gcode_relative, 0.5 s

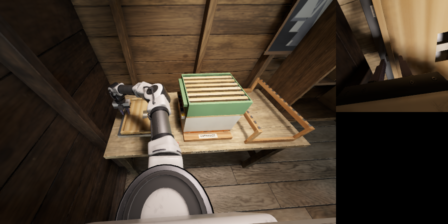R 819 286 84, 0 0 -100, 0 -100 0, 35. Base. Camera 248 -4 733, 65 -4 -76, -5 -100 0

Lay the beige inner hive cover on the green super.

G91 G1 X-0.5 Y-0.1 Z-6.9 A0.0 B0.0 C0.0 S0.2
